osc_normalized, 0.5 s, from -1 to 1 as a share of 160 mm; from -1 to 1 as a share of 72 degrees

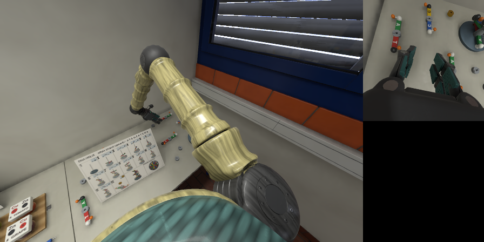R 829 -426 131, -12 -63 -77, -98 19 1, 46. Base. Head -42 43. Camera 112 -56 840, 54 -49 -68, -67 -74 0

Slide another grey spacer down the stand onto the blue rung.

[0.439, 0.173, -0.277, 0.001, -0.005, 0.065, 0.18, 0.000, 0.000, 0.000, 0.000, 0.000]
